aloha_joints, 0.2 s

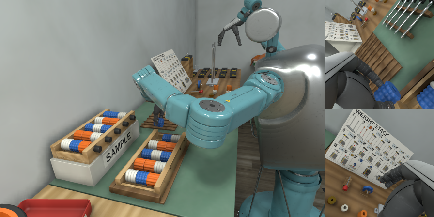R joints 138 60 -56 117 98 -115 57, 440 -281 316, 0 0 -100, 100 0 0, 96, tips 15 -12 123, 21 106 124, 4 106 125. L joints 138 88 -106 113 119 -70 -52, 479 354 93, 13 3 -99, -30 95 -1, 16, tips 15 -26 124, 16 -70 125, 7 -44 63. Torso joints 108. Base. Camera -10 939 447, 58 -73 -37, -80 -60 -7
[2.403, 1.537, -1.850, 1.966, 2.080, -1.229, -0.908, 0.17, 0.015, -0.026, 0.124, 0.016, -0.070, 0.125, 0.007, -0.044, 0.063, 2.406, 1.052, -0.977, 2.037, 1.716, -2.015, 0.995, 1.00, 0.015, -0.012, 0.123, 0.021, 0.106, 0.124, 0.004, 0.106, 0.125, 0.108, 0.000, 0.000, 0.000]

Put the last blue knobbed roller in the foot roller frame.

[2.396, 1.616, -1.831, 1.959, 2.082, -1.292, -0.973, 0.01, 0.016, -0.047, 0.118, 0.018, -0.051, 0.119, 0.007, -0.044, 0.063, 2.406, 1.051, -0.977, 2.036, 1.716, -2.015, 0.995, 1.00, 0.015, -0.012, 0.123, 0.021, 0.106, 0.124, 0.004, 0.106, 0.125, 0.108, 0.000, 0.000, 0.000]
